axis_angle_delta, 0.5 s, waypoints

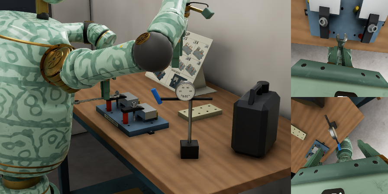R 397 -334 333, -1 1 -100, -61 -79 0, 110. L 338 44 106, 0 0 -100, -10 -99 0, 15. Base. Camera -329 -1454 716, 45 82 -35, 87 -49 -1

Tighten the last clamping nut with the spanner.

right position: 0.0 0.0 0.0
left position: 1.1 2.3 -1.0; rotation: -0.01 0.00 1.00 22.7; gripper: 0.0
base: 0.0 0.0 0.0
